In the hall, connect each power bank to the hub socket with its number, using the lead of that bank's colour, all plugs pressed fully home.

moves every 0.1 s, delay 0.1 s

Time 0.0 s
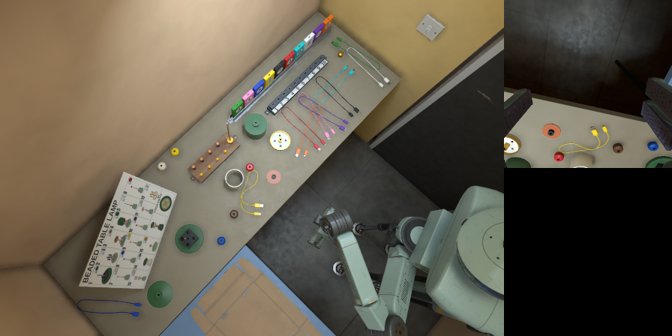C577 R567807266500600500450500413120e604765186

hold
Re496506499
Re488516499
Re483523500
Re486519500
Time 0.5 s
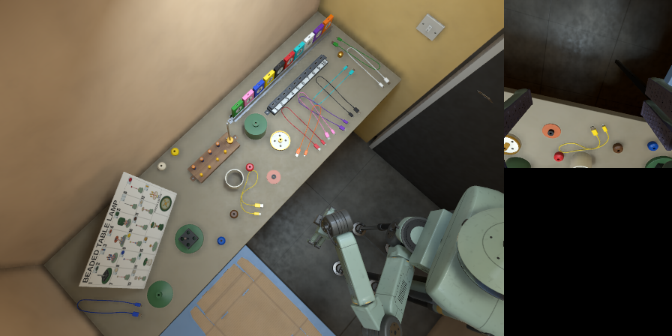C577 R567807266500600500450500413120e599771186

hold
hold
hold
hold
B502500503
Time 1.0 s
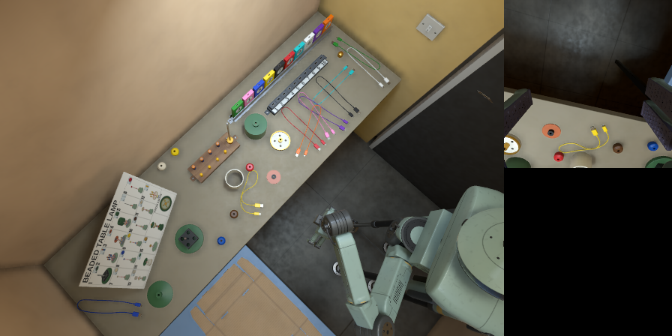C577 R567807266500600500450500413120e598773186

B508499510
B518498521
B527497532
B536497543
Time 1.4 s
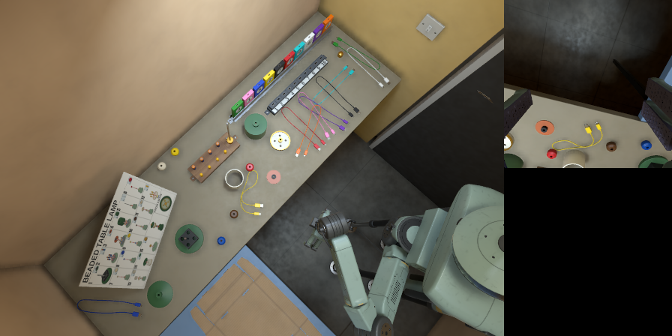C577 R559807263500600500455500410120e595773184

B543497552
B550497559
B556496567
B558496569
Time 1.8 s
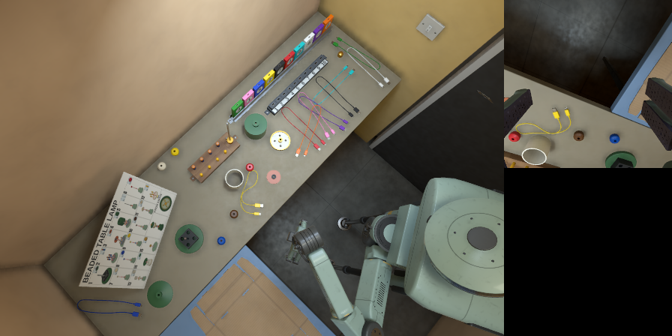C577 R537807250500600500472500404120e586773179

B561497574
B561497574
B562497575
B561497574
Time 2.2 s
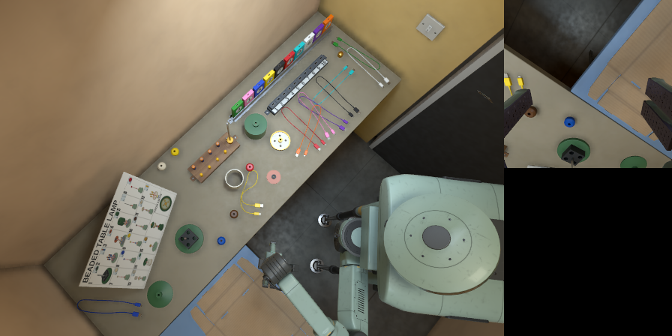C577 R513807227500600500495500400120e577773169

B557497569
B553497564
B548497558
B541497549
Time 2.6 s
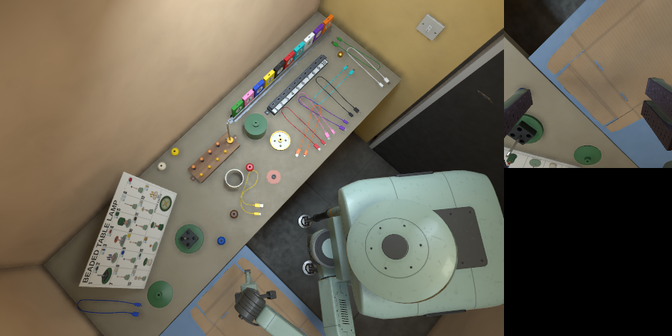C577 R496807204500600500514500401120e571773160

B532497539
B523498528
B515498518
hold
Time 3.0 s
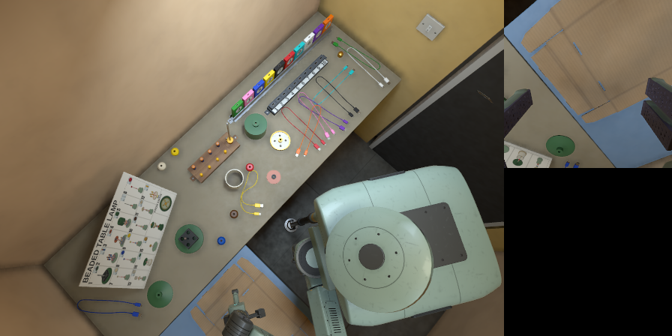C577 R490807191500600500523500403120e568773155

hold
hold
hold
hold
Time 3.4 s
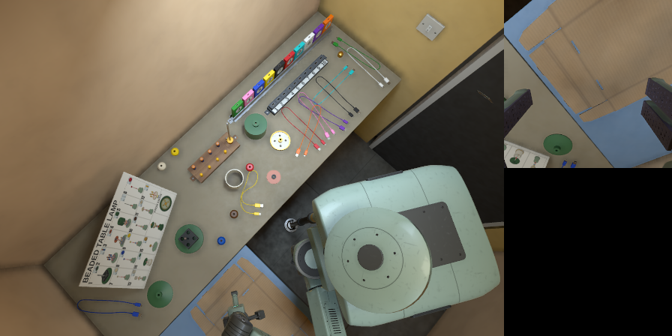C577 R491807192500600500524500403120e568773155

hold
hold
R486499507504495505460
R473498513508491511460
R468496516510489513460
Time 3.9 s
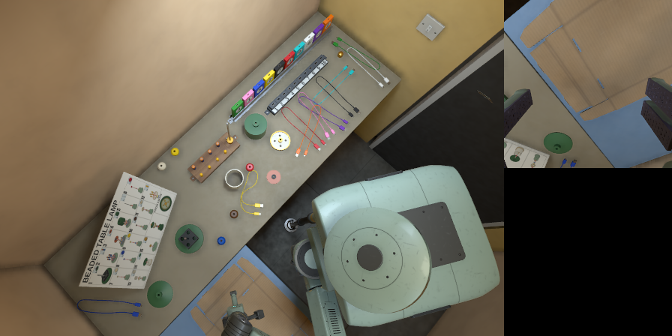C577 R486806194495600504528505404117e567775154

R468494516510489512460
R469492515510489512460
R469490514511489512460e496505498
R470488514512489512460
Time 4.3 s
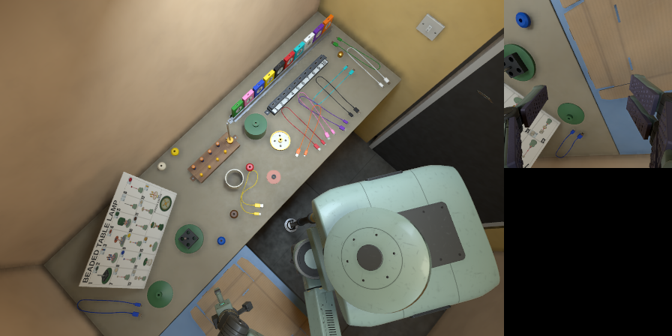C577 R473804200475596516541526412084e563777153

R470486514512489511460
R471485513513490511460
R472483512513490511463
R473481511514490510500
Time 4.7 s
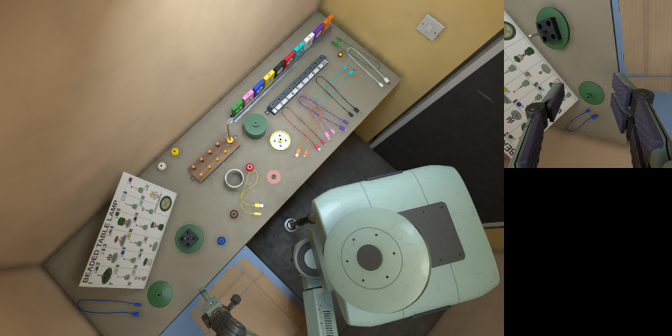C577 R459797206457586528548548427047e560780152

R474480511514491510500
R474480510514491510500
R475478510515491510500
R477476509515492509500
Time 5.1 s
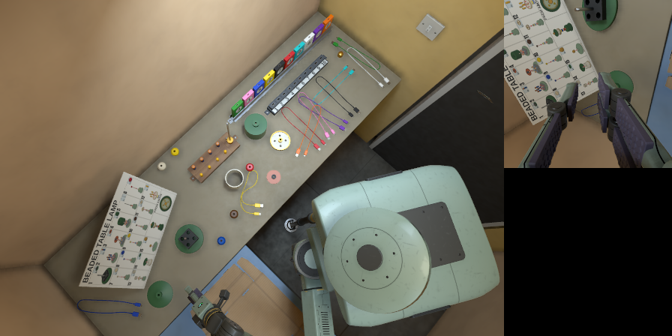C577 R448788211441571538549569446024e556784151

R478475509515493509500e495504499
R482474513516497507500
R486474518517502506500
R487473519518504506500
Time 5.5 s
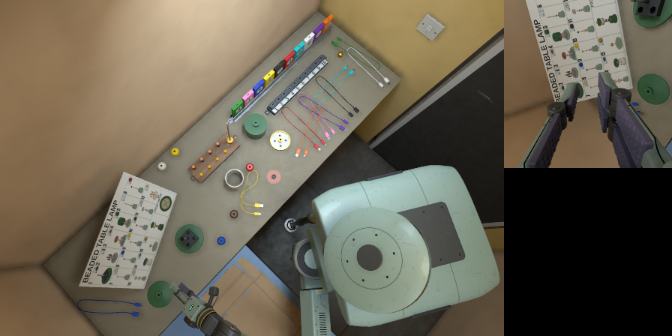C577 R439777216431554548544584468024e551787150

R487471517519504506500
R487470514518503506500
R486469511518503506500
R486468507519502505500
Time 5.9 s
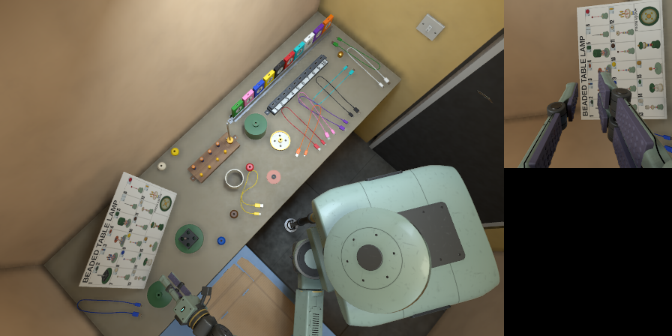C577 R434766223431536563536592487024e544793149

R485467504519500505500
R483467500519499505500
R482468496519498505500
R481469491519496504500
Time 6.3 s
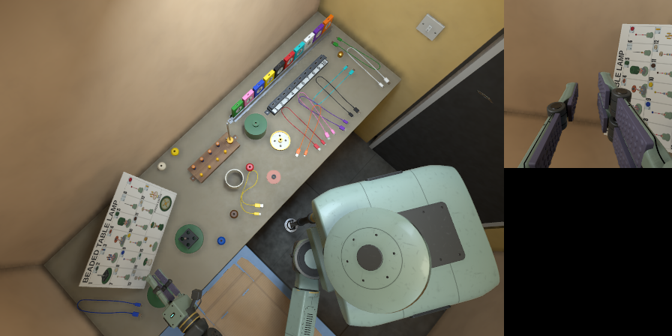C577 R426750225429509570529594517024e534800151

R481470488519495504500e492500502
R479473484518495503500
R478476481518494502500
R476479478518493500500
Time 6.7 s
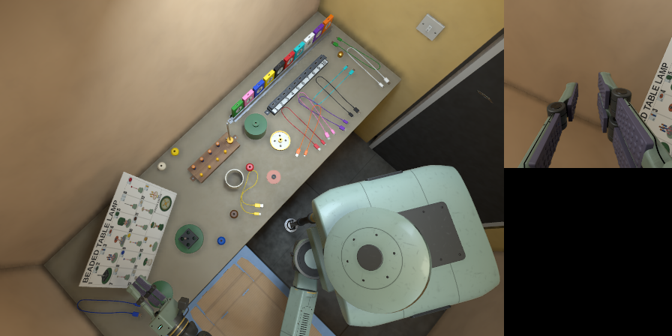C577 R417737219425486564522587544024e530800152

R476482476518492500500
R476486474517491499500
R475491471517491497500
R474495470516491496500
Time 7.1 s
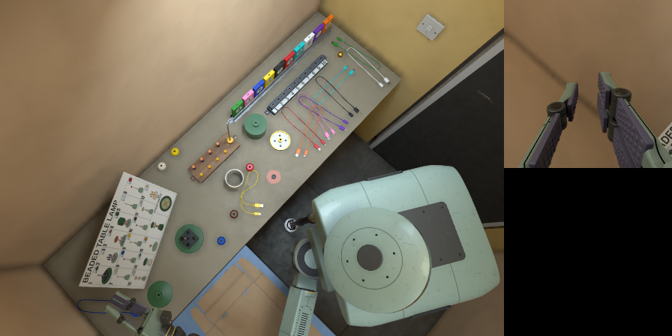C577 R406730208418472550517571568024e530792152

R474500469516490495500
R474505469516490493500
R475509469515490492500
R475514470514490491500
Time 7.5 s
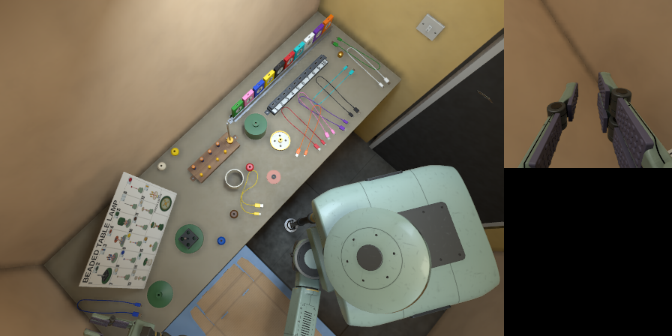C577 R396730197411470533512554583024e534778154

R476519471514490490500
R477523473513490488500
R479526476512491487500e493467522
R481527480511492487500e490481515
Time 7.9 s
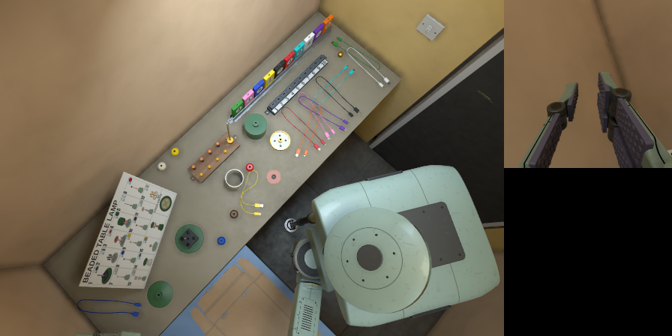C577 R384739183403480512506532595024e533756165

R484528483510494488500e490491509
R486528487509495488500e490495506
R489526492507496489500e491497505
R491526494507496489500e491498505
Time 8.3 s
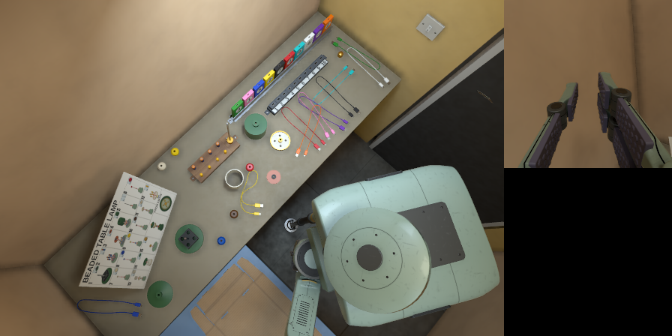C577 R378749176400494503502518598024e529754167

R492526495507497489500e491499504
R493526497507498489500e491499504
R493527498507498489500e491499504
R495522500505499491500e492499504
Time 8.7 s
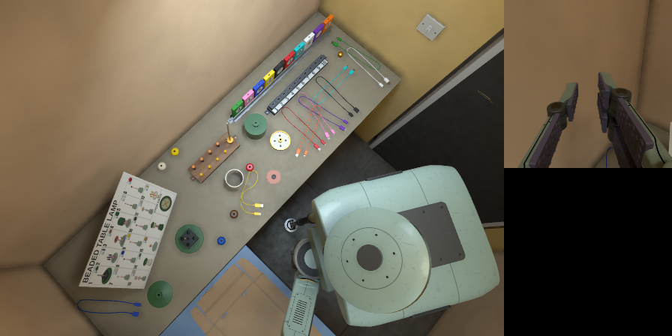C577 R374762174401512499499506600024e524754168

R498510500e497499502
R500502500501500499500e499499501
Re500499501
hold
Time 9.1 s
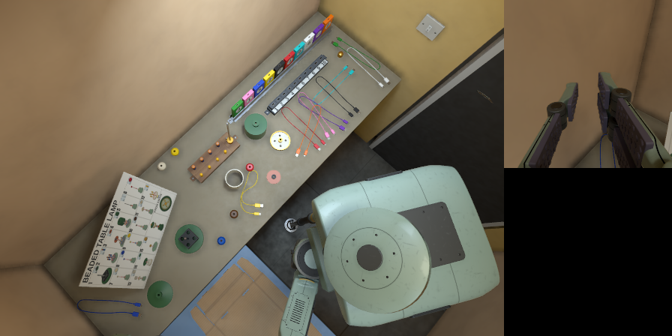C577 R373766174402518498499503600024e523754169

hold
R498516501504499493500e495502500
R496532503507499487500e489514495
R497539507509501484500e486528489
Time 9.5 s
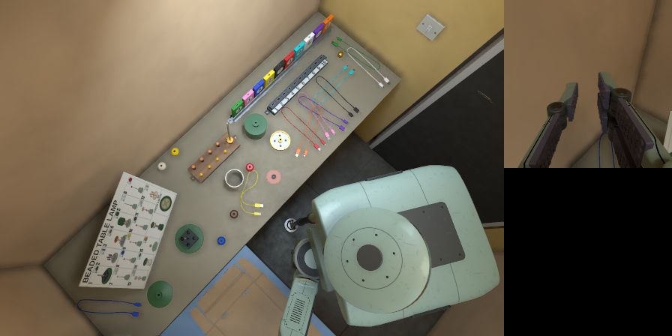C577 R372771174403525498498499600024e521757168

R499540510509502483500e484536487
R502538514509503483500e483537489
R503537517509503483500e483537492
R505535519509504483500
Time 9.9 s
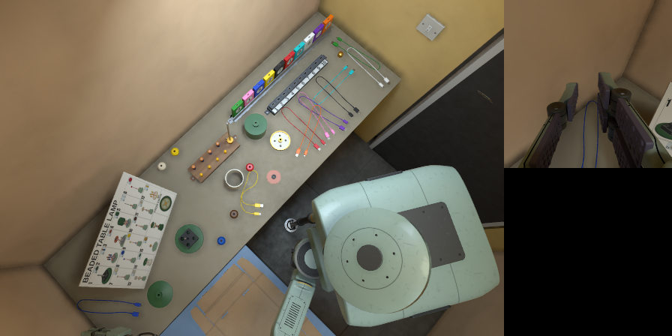C577 R372786178411545505499488599024e516768164

R507534520508505483500
R505535512506501483500
R501538504503497483500e479501512
R500540499501495482500e478499515
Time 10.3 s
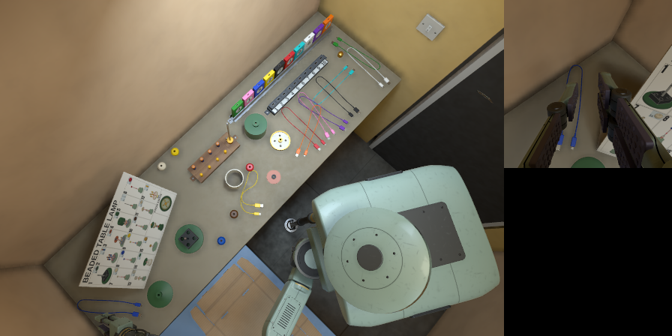C577 R375801185426565515499476597024e508777165

R502539498501494482500e476500516
R505536499501494482500
R508535500500494482500
R510532502499493482500
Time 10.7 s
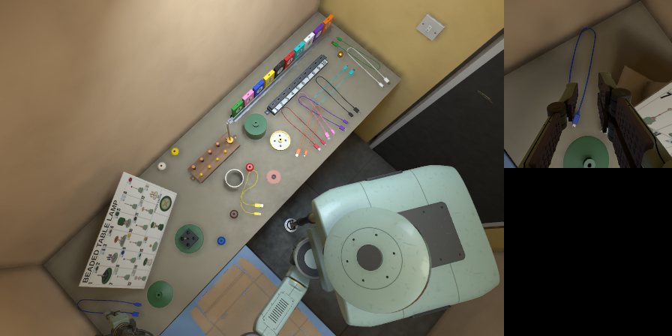C577 R376820185448584511483477596024e497779173

R511530502499493482500
R513527503498494482500
R515526504498494481500e479503522
R517523505498493481500e480502523
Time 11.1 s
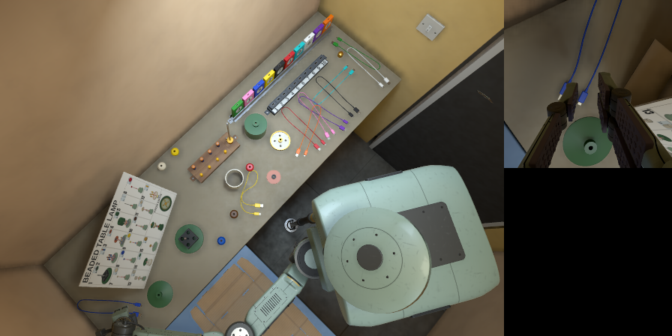C577 R381833186472596505468485594024e488781181

R517518505497493483500
R512511503498495489500
R505504501499498495500
hold
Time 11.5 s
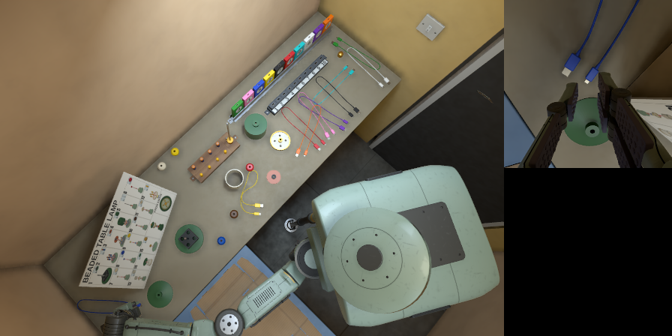C577 R387840188492600501458495591024e483782187

hold
R500501500500504500500
R500501500500507500500
R500501500499510500500
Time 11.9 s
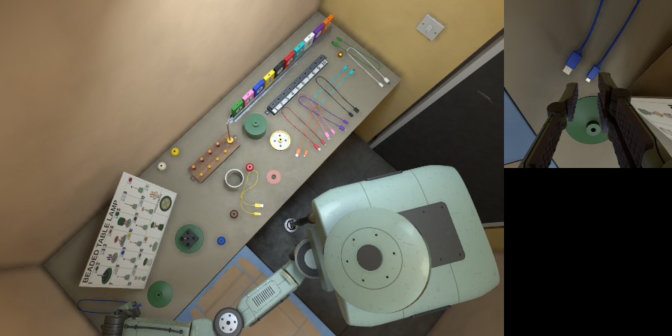C577 R387840188492600501462496592024e482783187

R500500500499513500500
R500500500499514500500
R499500500499513500500
R499500500499510501500
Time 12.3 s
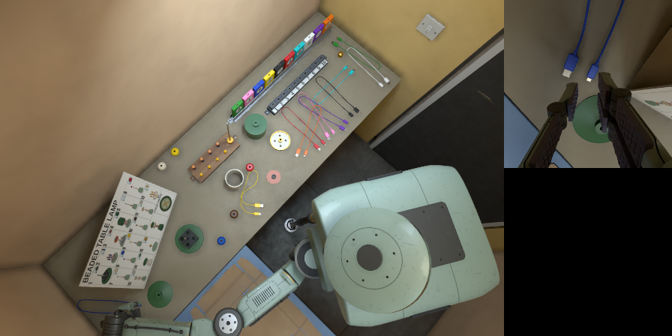C577 R387840188493600501478497597024e482783187

R500500500499507501500
R501500499500504500500
R500500500
hold
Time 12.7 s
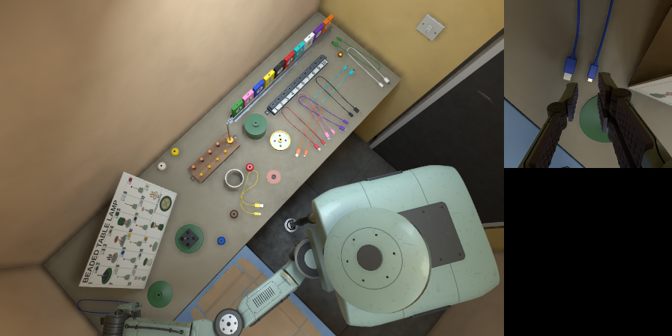C577 R387840187492600501489498599024e482784187

hold
R500500500502477500500e500495501
R500500500503454500500
R500499500504447499500
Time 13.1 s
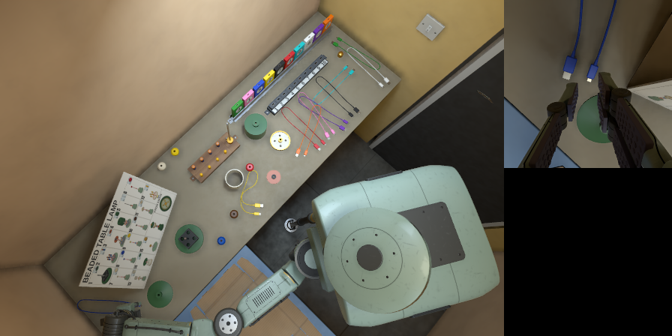C577 R387840188492600501465496594024e483782187

R500500500505447499500e500496502
R500501500504446499500
R500500500504446499500
R500500500504445500500e501495501
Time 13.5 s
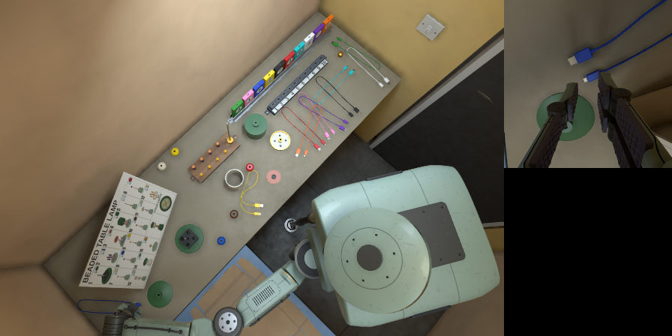C577 R387840188492600501408493539024e482782188

R500500499504445500500
R500499500505445499500e500495503
R500500501505446499500
R500500500504447499500
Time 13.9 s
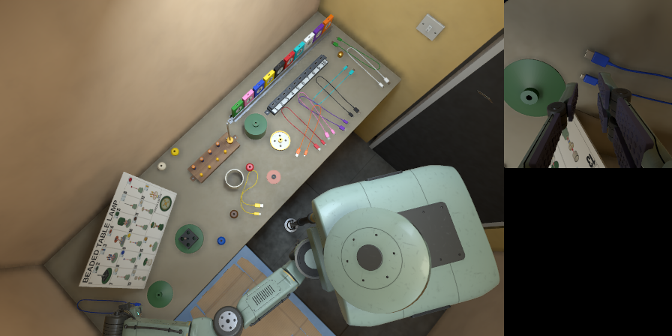C577 R387840187492600502406493467024e482780188

R500500500504446500500e502494501
R500500500504446500500
R501499500504445499500e500494503
R500500500505446499500
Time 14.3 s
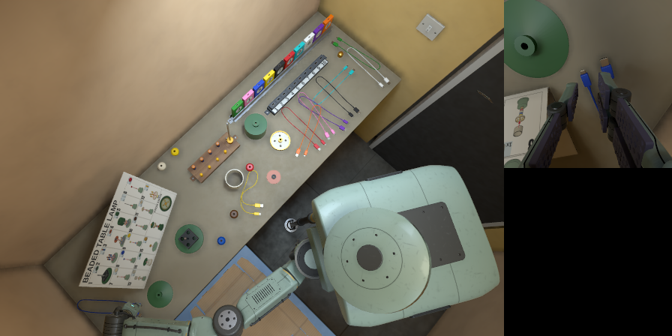C577 R387840188492600501469498405024e483777189

R500500500505445500500e500493503
R500501499504445499500
R500499500504445499500
R500500501504446500500
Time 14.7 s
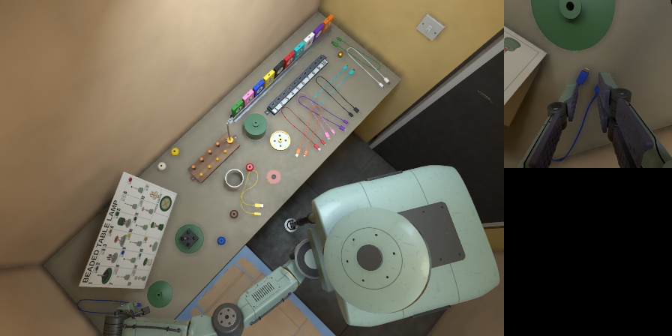C577 R387840187492600501541504409024e482776190

R500500500504446500500
R500500500505446499500e500504499
R500500500505446499500
R500501499504445499500
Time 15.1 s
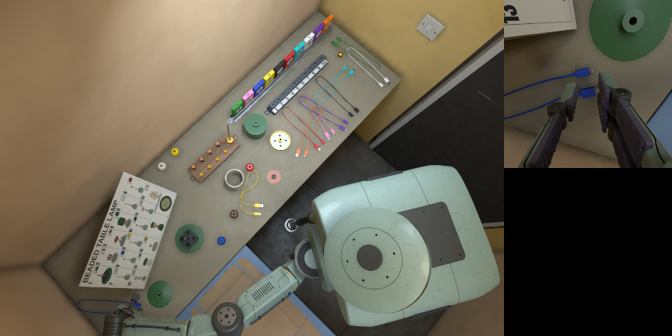C577 R387840188492600501594508468024e482776190

R500500500504446500500
R500499501504445500500
R500500500505445499500
R500500500505446499500
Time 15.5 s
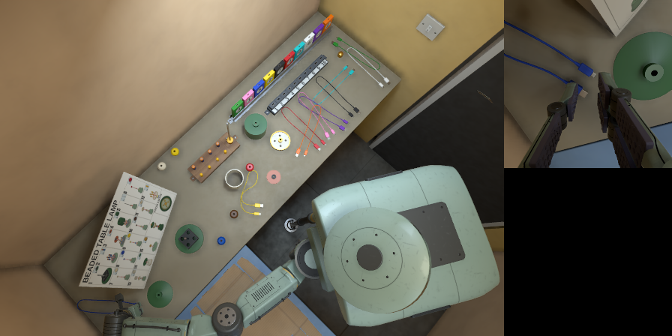C577 R387840188492600501581506558024e482776191

R500500500504449499500
R501499501502464500500
R502500502501480500500
R502500503501487500500
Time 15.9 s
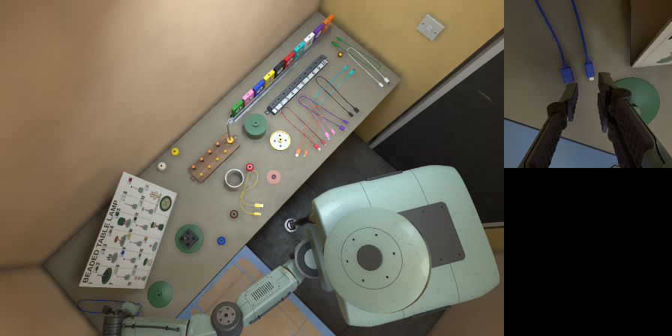C577 R387840188492600501534502594024e482775191

R501500503501489500500
R500500502501493500500
Re500497502
hold
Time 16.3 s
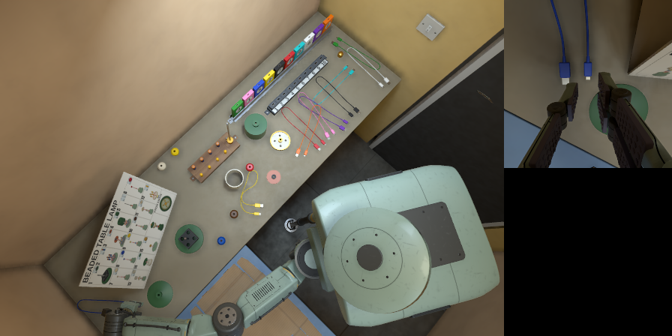C577 R388840189492600502518500598024e483773191

hold
R494508501
R488516502
R486520502
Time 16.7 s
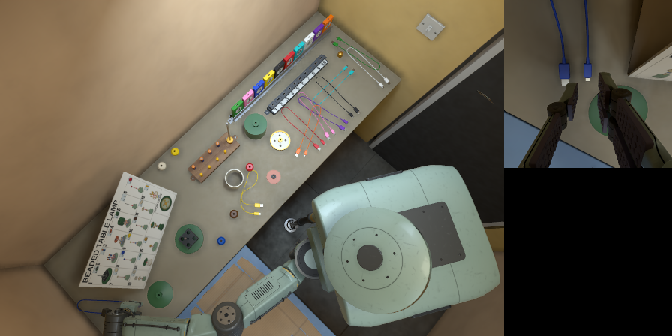C577 R386842189492600502518500598024e480777193

R487519502
R492520501
R497521500
R499515500
